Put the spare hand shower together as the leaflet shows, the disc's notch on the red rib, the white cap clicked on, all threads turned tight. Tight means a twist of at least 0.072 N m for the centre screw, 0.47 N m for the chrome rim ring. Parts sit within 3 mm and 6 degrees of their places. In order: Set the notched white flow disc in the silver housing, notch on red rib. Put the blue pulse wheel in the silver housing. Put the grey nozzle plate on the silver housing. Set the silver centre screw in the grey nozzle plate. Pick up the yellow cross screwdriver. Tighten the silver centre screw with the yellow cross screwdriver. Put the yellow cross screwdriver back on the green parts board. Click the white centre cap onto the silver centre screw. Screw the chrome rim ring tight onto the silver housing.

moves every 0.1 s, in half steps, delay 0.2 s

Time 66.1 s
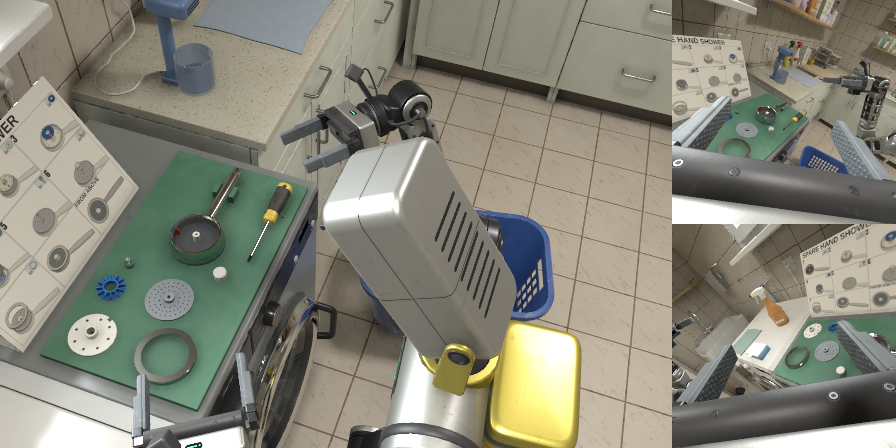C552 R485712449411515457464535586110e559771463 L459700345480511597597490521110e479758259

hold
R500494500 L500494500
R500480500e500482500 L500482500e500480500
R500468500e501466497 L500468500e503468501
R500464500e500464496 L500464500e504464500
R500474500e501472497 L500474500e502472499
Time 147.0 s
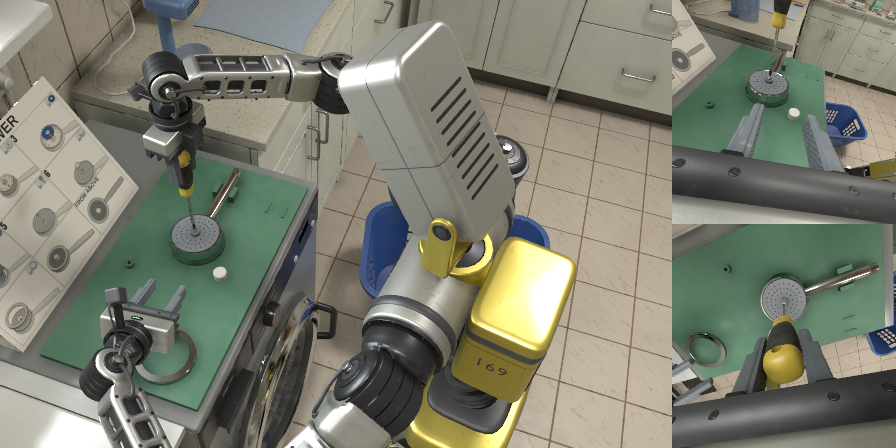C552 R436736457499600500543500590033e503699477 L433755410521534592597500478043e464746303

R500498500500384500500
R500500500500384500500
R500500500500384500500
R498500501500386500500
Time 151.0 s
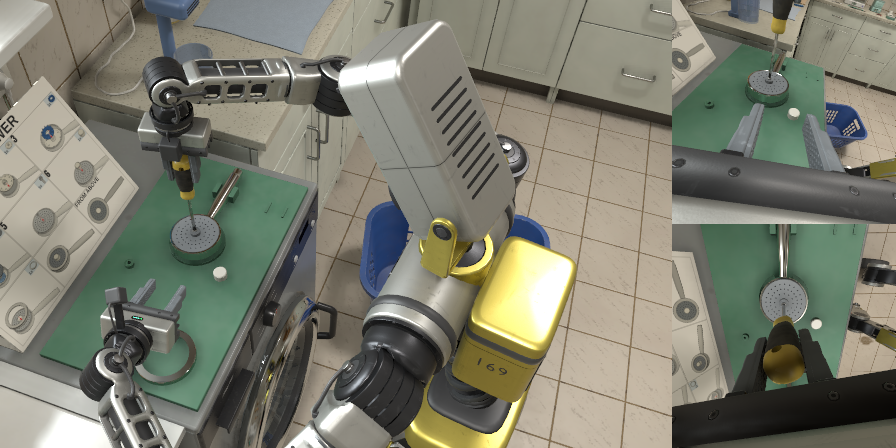C552 R436738457500600501599501487033e503700478 L433755410521534592597500478043e464746303

R500504500497486499500
R500502500497472499500
R500488500500476500500
R503474501498484501500
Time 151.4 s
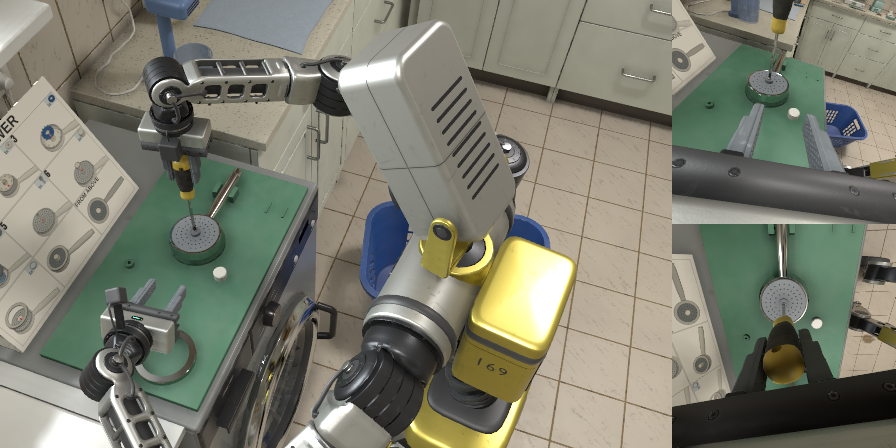C552 R436738457499600500599501489033e503700478 L433755410521534592597500478043e464746303

R518470509488466508500
R535478520480438513500
R543488529476422521500
R544494526475414527500 L502500503500500500504
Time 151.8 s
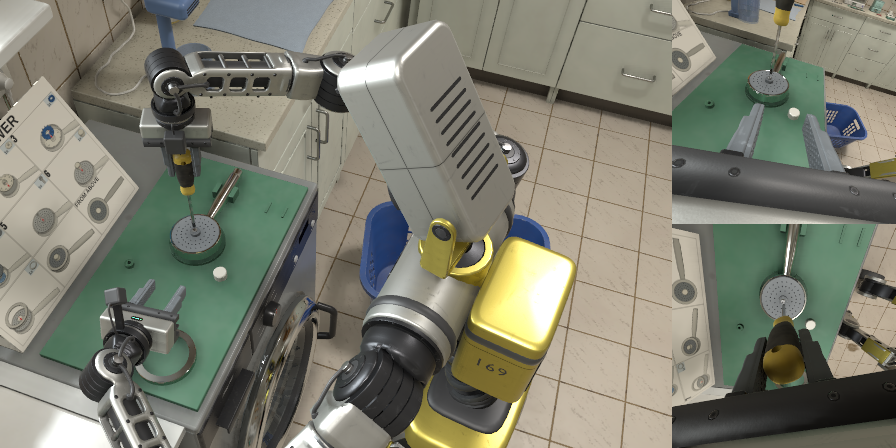C552 R437734458497600497599503510033e505699481 L433755410521534592597500478043e464746303

R546500525477414530500 L511498517500502500500
R546504525480414535500 L525496536502504499500
R544510526482416541500 L541492561504506499500
R546514525484418547500 L556490580504506499500
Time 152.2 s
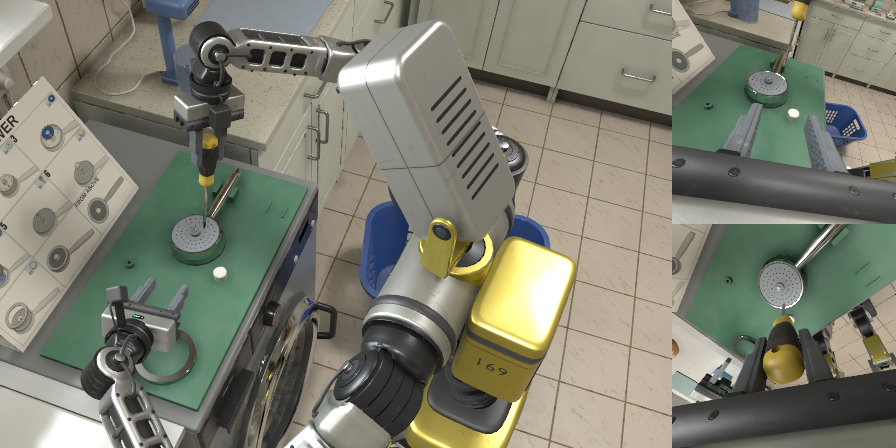C552 R447733464487596474573527563033e518706498 L434755412521534592597500477047e464747303

R544520523484422552500 L563490590503508498500
R543524521488424557500 L564490592503508498500
R542530520489426563500 L564490592504508499500
R543534517491430566500 L563490590504508499500
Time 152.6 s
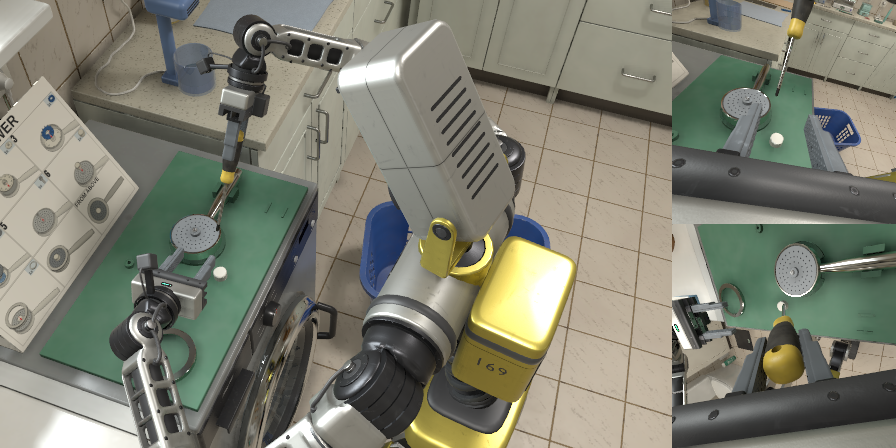C552 R457736469478585452510551585033e534718508 L445753428527531591596500472047e460751314

R542540515494436569500 L563488590504508499500
R539542515493440572500 L563490590503508498500
R538544513494446574500 L557496585503506498500
R534544511496454570500 L549502576503504498500
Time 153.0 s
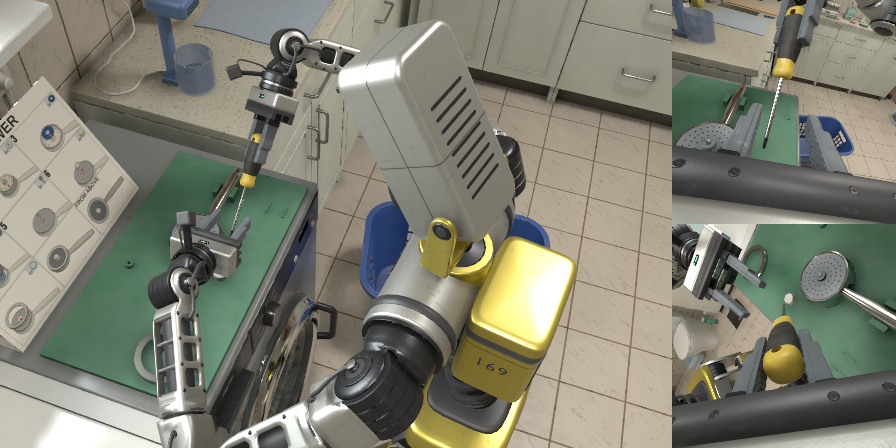C552 R466743473470568433443543570033e551730512 L459751448533528590594500466047e456754331

R523534506500466553500 L535508563502504499500
R514522503500478536500 L525514551
R506510501500488517500 L519516543
L516516535500498500460
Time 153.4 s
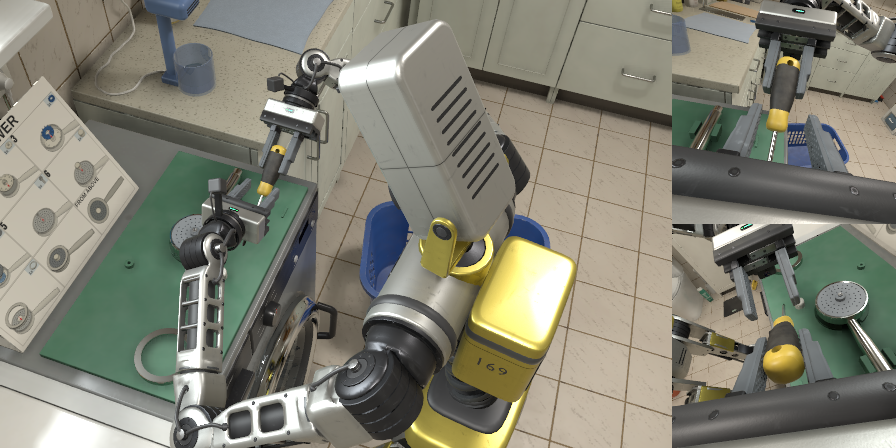C552 R473751475466551421411511545033e562739510 L470751464537526589593499462047e457756347

L508510519500498500460
R502500499500500500500 L501504504500500500460
hold
R500500500 L500500500
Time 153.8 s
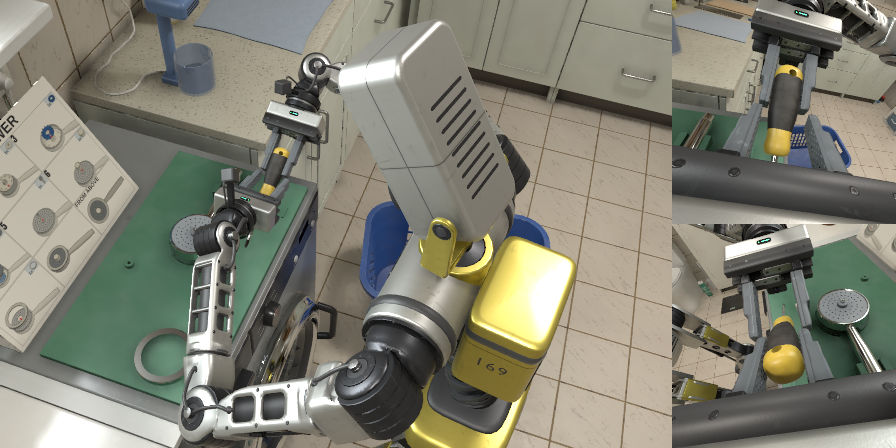C552 R474753475466547419408500538033e563741510 L474754473537526589593500462047e458757354

L500500500500500500464
hold
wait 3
R500500500500500500521
hold
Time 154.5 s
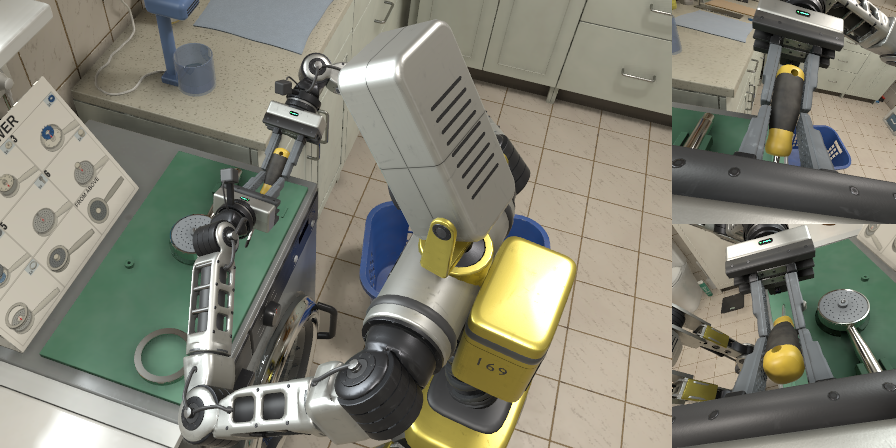C552 R474753475466547419408500538033e563741510 L473754473537526589592499462030e458757354

hold
hold
R503496508
R510486522
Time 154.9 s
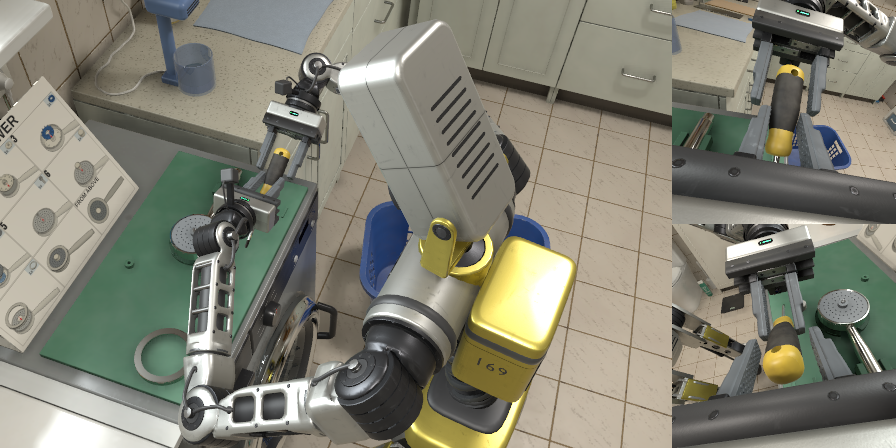C552 R474753475466547419408500538054e563741510 L473754473537526589592499462030e458757354

R517476539 L499510503497500502500
R519472550 L500526507489498505500
R519472557500502500500 L501544512480498509500
R518476563500506500500 L500558517472496512500
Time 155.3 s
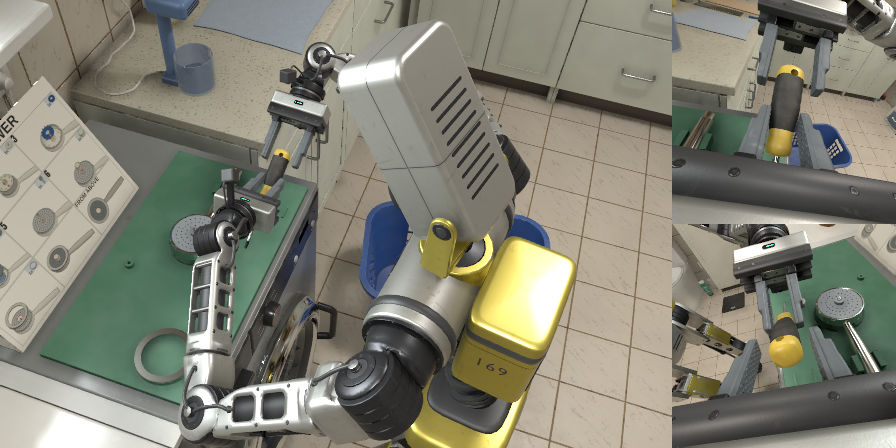C552 R477750481466547419408500538054e564739511 L473756473536528589593500462030e458757354

R510492568503514501500 L498566518467496512500
R498516576506526498500 L500568517467496512500
R490532582507534496500 L497562514471496510500
R488536583507536496500 L498554511477496508500
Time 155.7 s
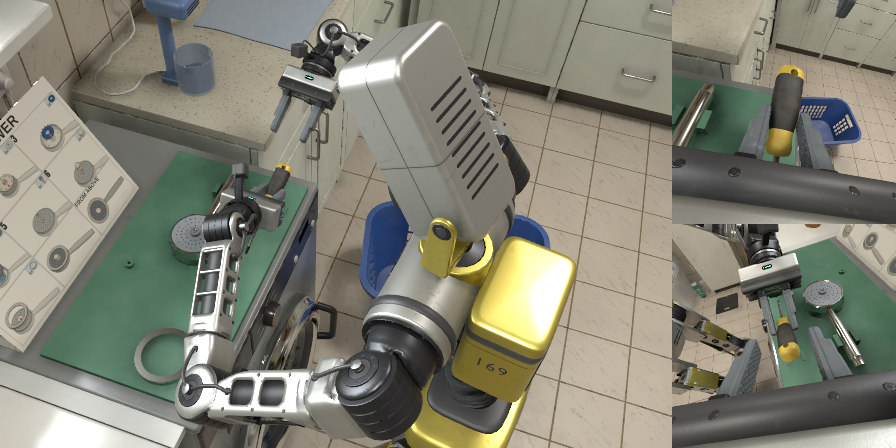C552 R480747496460548422411499546054e567735512 L473769477531549581593500464030e457753360

R490532574505532497500 L500542507483498507500
R493524560505526497500 L501530504491500504500
R497516538503518498500 L498520501
R498508516 L500518500
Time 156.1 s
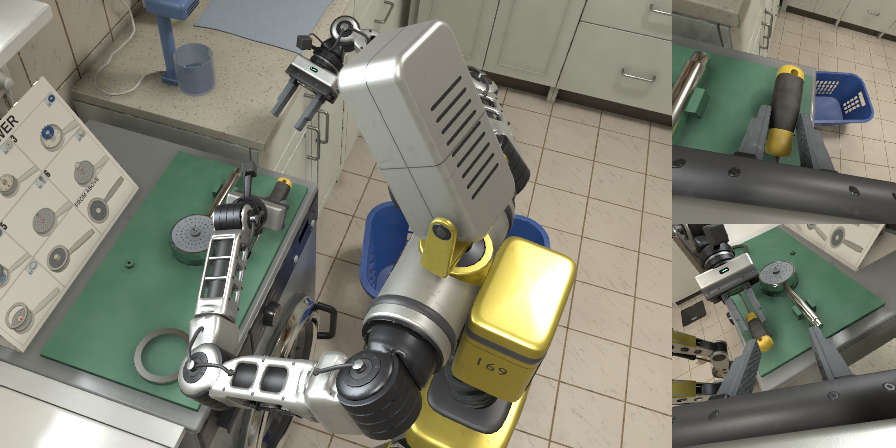C552 R478754513444553436425500566054e570734512 L473780479526563573594500466030e457750367

L502514499
hold
hold
hold
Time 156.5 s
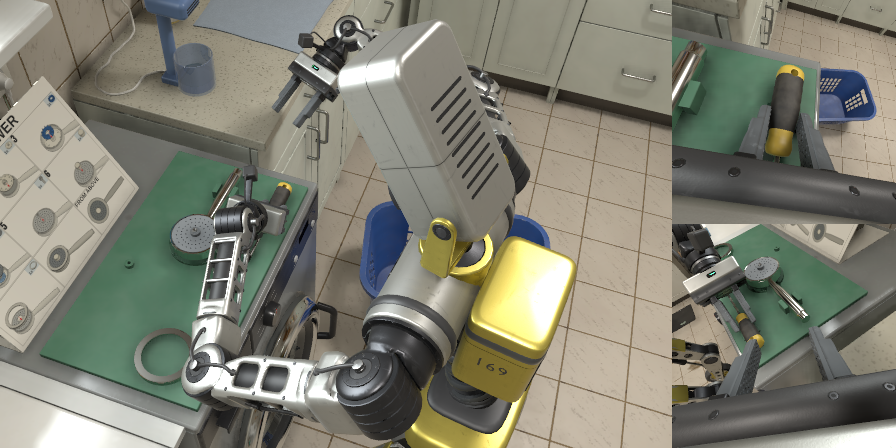C552 R477755516441554440429500570054e571734512 L473783479526564573594500466030e458751367

L500502500497500499514
hold
L500502500500500500500
hold
hold
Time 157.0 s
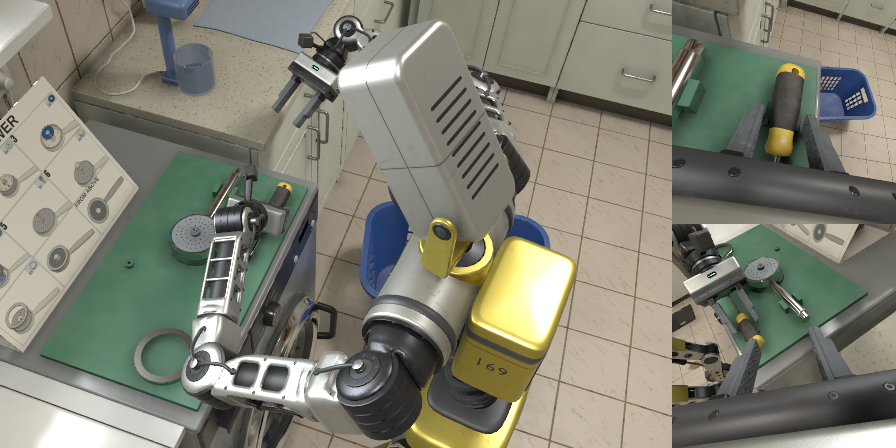C552 R477755516441554440429500570054e571734512 L473784479526565572594499466044e458751368

hold
L500482500
L499466498
L495454489500498500500
L489450476500496500500
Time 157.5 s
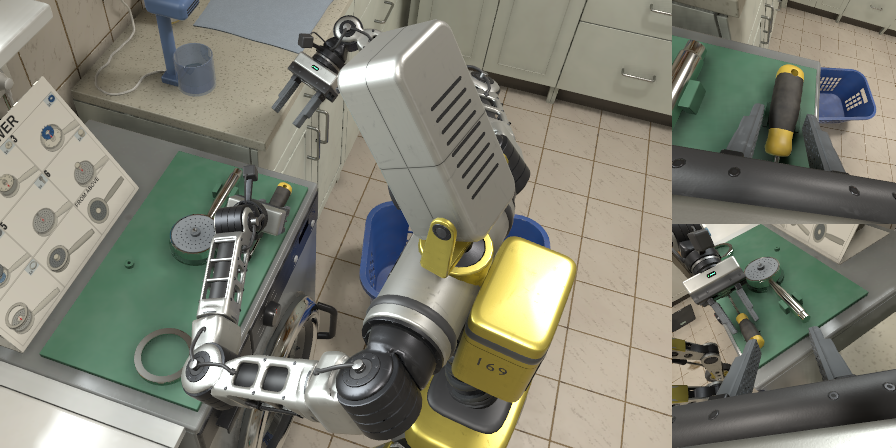C552 R477755516441554440429500570054e571734512 L473782479526564572594500466044e458751367

L474460450502490499500
L462476426502486499500
L456486414503484501500
L457490411504484499500
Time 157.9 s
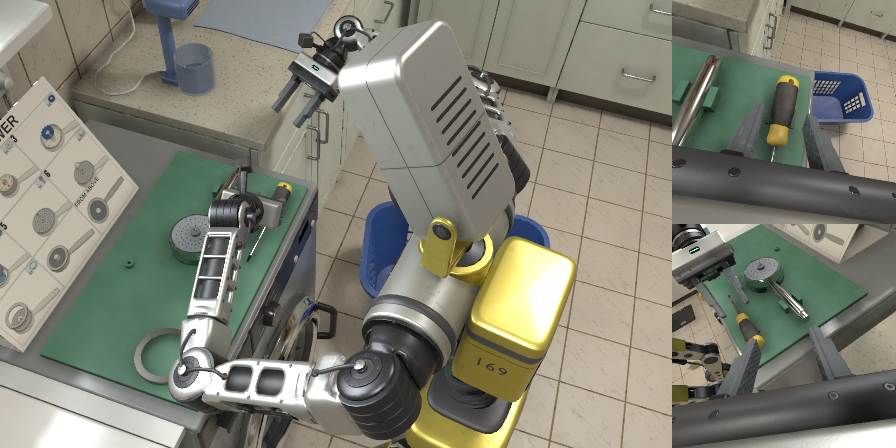C552 R477755516441554440429500570054e571734512 L470772473523564574595500470044e454748361

L457494411503484498500
L455498412502484499500
L455502412503484501500
L457506415503484501500
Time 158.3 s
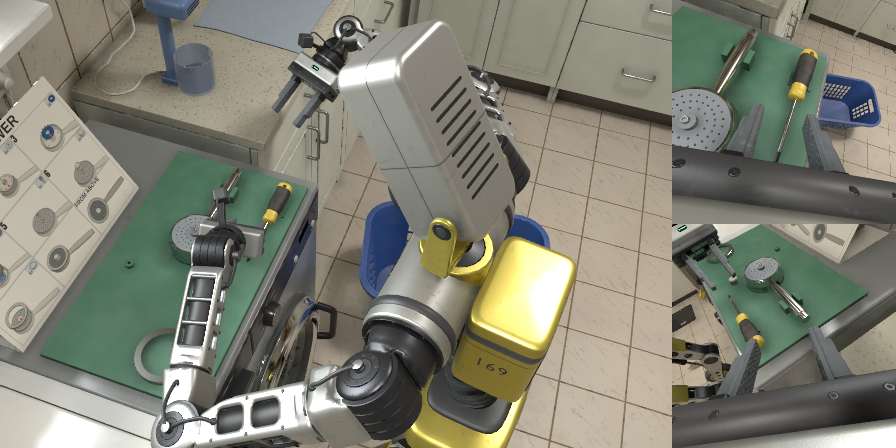C552 R477755516441554440429500570054e571734512 L461770454514562577598500482044e451748340

L463518434502486499500
L472528459502490499500
L485534488500494500500
L493530507
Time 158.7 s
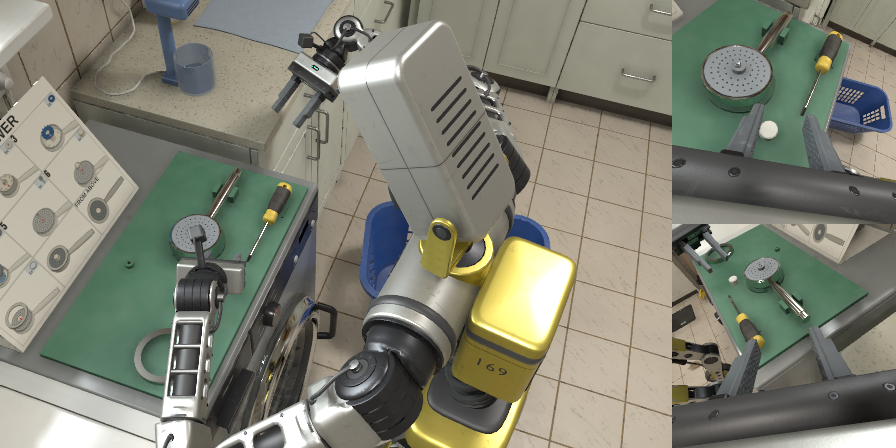C552 R477755516441554440429499570054e571734512 L451771436505560580600500494044e454747321

L499518510
hold
hold
hold
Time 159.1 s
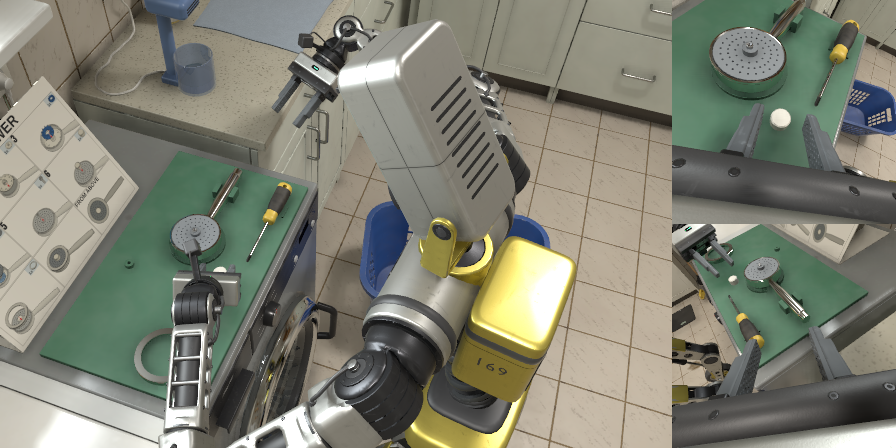C552 R477755516441554440429500570054e571734512 L449777435502560580600500497044e456749320

L500508507
L501516512
L499522513
L499522513
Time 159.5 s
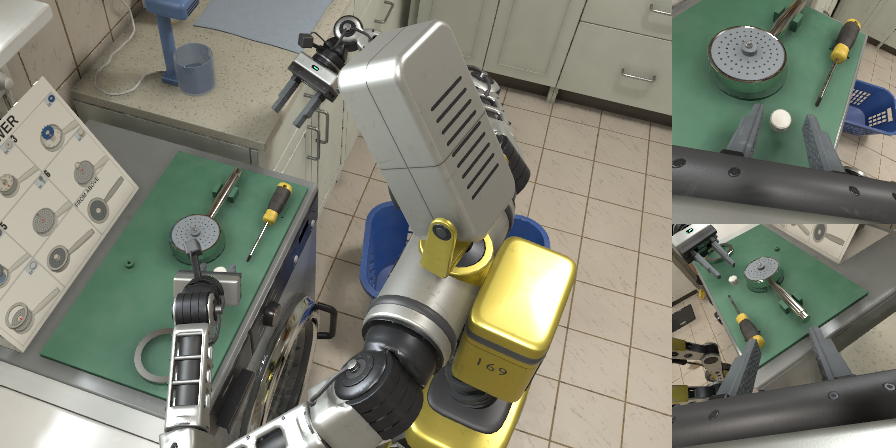C552 R477755516441554440429500570054e571734512 L449779436503560580600500497044e456749321

L501520512
L499516510
L500510507
L501504502
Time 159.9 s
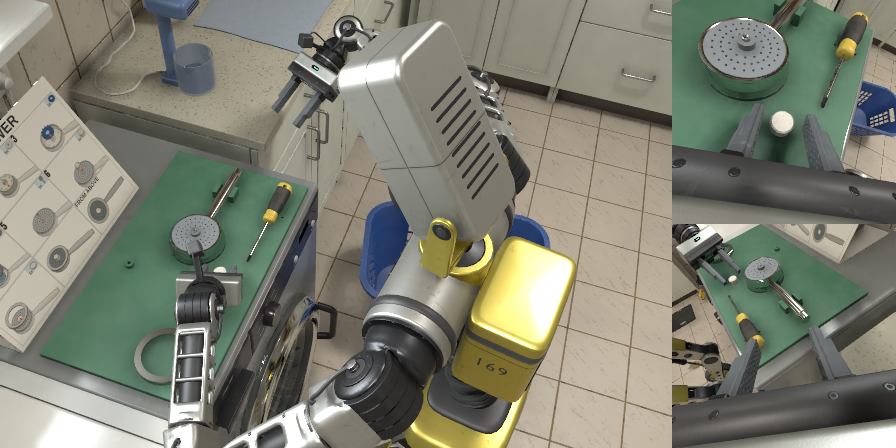C552 R477755516441554440429500570054e571734512 L449783439502560580600500497044e457752323

hold
L500500500500500500460
L500500500500500500460
L500500500500500500476
